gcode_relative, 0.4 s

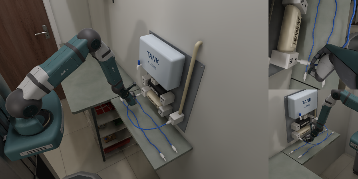R 588 268 947, 54 71 -45, 5 -57 -82, 0, tips 17 36 107, 19 51 109, 7 45 63. Camera 287 -561 1775, 26 71 -65, 94 -34 0

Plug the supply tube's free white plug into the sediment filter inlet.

G91 G1 X2.6 Y-0.6 Z1.3 A0.0 B2.4 C-1.7 S0.1
